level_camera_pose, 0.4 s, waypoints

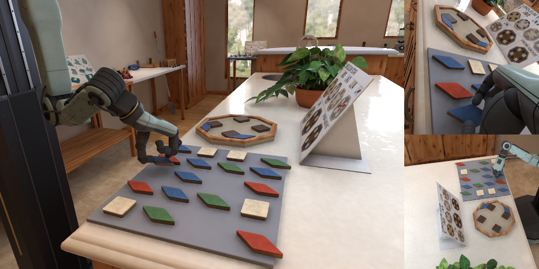R -128 341 685, 0 100 -1, 86 0 50, 18, tips 22 30 129, 23 82 131, 8 52 81, -13 48 73. Base. Camera 1297, -1 36 93, 100 3 0
R468585421500600499586500550018t500500500i500500500m500500500r500500500 B500500500

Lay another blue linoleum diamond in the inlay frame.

R481582439500600499587500549003t501506498i501494498m500500495r500502496
